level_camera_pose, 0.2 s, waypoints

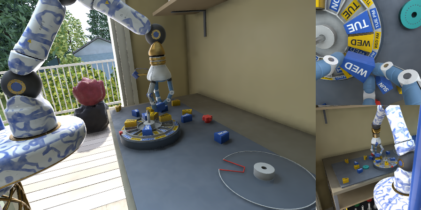R -7 202 705, -1 100 3, 60 -2 80, 32, tips 0 -46 146, 10 7 147, -10 8 146. Base. Camera 318, -3 29 96, 100 10 0
R498551426499600503560498580032t500500500i500500500m500500500 B500500500

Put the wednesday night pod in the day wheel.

R499552425499600502560499580017t500511498i496495498m504494498
